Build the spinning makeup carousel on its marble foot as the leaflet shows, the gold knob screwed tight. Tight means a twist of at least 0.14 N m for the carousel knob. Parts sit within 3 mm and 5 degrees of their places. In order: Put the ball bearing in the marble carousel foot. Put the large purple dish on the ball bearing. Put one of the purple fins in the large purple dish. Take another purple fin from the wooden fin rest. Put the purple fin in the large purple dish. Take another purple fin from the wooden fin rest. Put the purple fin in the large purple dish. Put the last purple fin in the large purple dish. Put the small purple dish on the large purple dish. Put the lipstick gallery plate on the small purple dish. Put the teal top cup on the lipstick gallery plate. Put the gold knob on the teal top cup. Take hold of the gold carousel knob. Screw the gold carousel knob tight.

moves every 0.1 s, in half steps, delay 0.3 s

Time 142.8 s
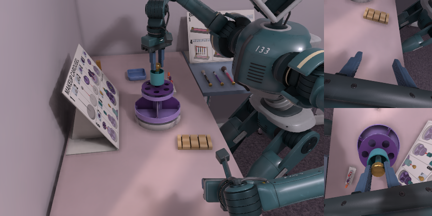C534 R498613488501600500414500449028e514553561 L541645376499564577600500501069e614597351

hold
hold
R495500503501486502510
R495500503501470502500
R498500501501438502500
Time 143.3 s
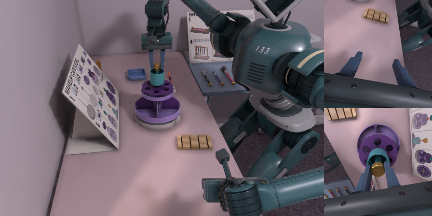C534 R498613488501600499401501488028e516551561 L541645376499564577600500501069e614597351

R500500500500406500500
R500500500502394499500
R500500500502394499500e488518501
R502500499501392497500
R502500499499390498500
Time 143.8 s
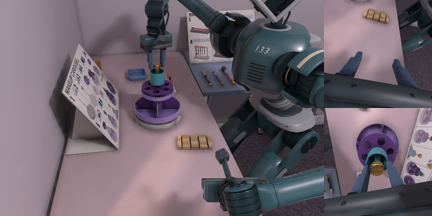C534 R497613489500600500422500438038e513556562 L541645376499564577600500501069e614597351

R500500500500390500500
R500500500502392499500e493514500
R500500500502392499500
R500500500499392498500
R500500500501392497500
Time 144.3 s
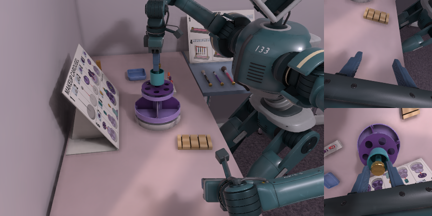C534 R497613489500600500514500401038e510561562 L541645376499564577600500501069e614597351

R500500500502392499500e492514498
R501500497500390500500
R502500499499392498500
R500500500501392497500e493516500
R500500500502398499500
